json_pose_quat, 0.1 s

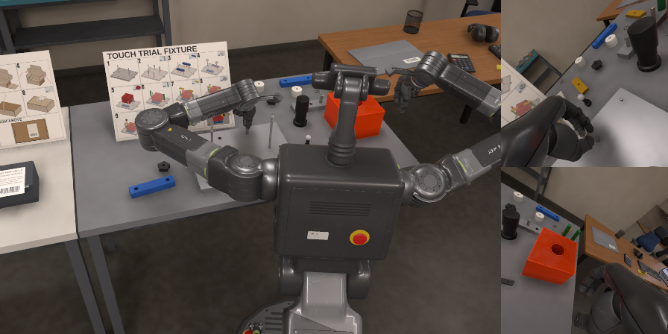R 456 -253 214, 0 0 -100, 100 0 0, 30, tips 15 25 124, 23 69 125, 6 69 125, -10 40 67, -21 39 59. L 516 229 62, 0 1 -100, -100 -7 0, 4, tips 16 -37 124, 24 -55 125, 6 -56 126, -10 -42 56, -22 -42 51. Base. Camera -845 213 1084, 74 0 -67, 3 -100 4
{"right": {"position": [0.456, -0.253, 0.214], "rotation": [0.002, 0.709, 0.706, 0.001], "gripper": 0.030, "thumb": [0.015, 0.025, 0.124], "index": [0.023, 0.069, 0.125], "middle": [0.006, 0.069, 0.125], "ring": [-0.010, 0.040, 0.067], "little": [-0.021, 0.039, 0.059]}, "left": {"position": [0.516, 0.229, 0.062], "rotation": [0.003, -0.732, 0.682, 0.002], "gripper": 0.004, "thumb": [0.016, -0.037, 0.124], "index": [0.024, -0.055, 0.125], "middle": [0.006, -0.056, 0.126], "ring": [-0.010, -0.042, 0.056], "little": [-0.022, -0.042, 0.051]}, "base": [0.000, 0.000, 0.000]}

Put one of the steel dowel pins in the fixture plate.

{"right": {"thumb": [0.015, 0.024, 0.124], "ring": [-0.010, 0.040, 0.066]}, "left": {"position": [0.516, 0.229, 0.056], "gripper": 0.000, "thumb": [0.016, -0.045, 0.122], "index": [0.023, -0.052, 0.124], "middle": [0.006, -0.051, 0.124], "ring": [-0.011, -0.042, 0.056]}}
